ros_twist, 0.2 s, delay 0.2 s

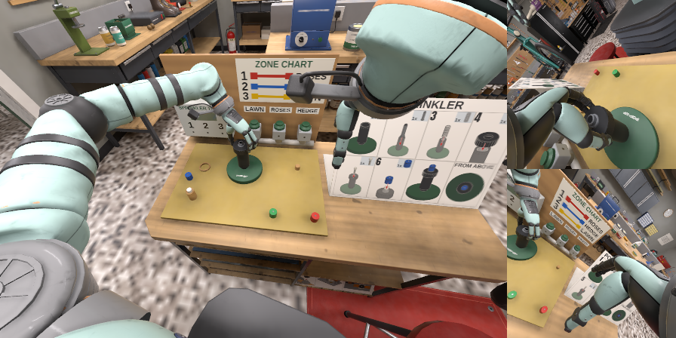R 405 -15 322, 0 0 -100, 100 0 0, 81, tips 13 -10 103, 18 89 104, 3 90 105. L 531 229 133, 0 -1 -100, 17 98 -1, 50, tips 14 -7 105, 18 -69 105, 3 -70 105. Camera 147 30 527, 59 25 -76, 34 -94 -5

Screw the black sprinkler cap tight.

right_twist: {linear: {x: 0.000, y: 0.000, z: 0.000}, angular: {x: 0.00, y: 0.00, z: 0.00}}
right_gripper: {position: 0.081}
right_thumb: {thumb_x: 0.000, thumb_y: 0.000, thumb_z: 0.000}
right_index: {index_x: 0.000, index_y: 0.000, index_z: 0.000}
right_middle: {middle_x: 0.000, middle_y: 0.000, middle_z: 0.000}
left_twist: {linear: {x: 0.000, y: 0.001, z: 0.000}, angular: {x: -0.01, y: -0.01, z: 0.43}}
left_gripper: {position: 0.051}
left_thumb: {thumb_x: 0.006, thumb_y: 0.033, thumb_z: 0.000}
left_index: {index_x: 0.002, index_y: -0.022, index_z: 0.001}
left_middle: {middle_x: 0.000, middle_y: -0.015, middle_z: 0.000}
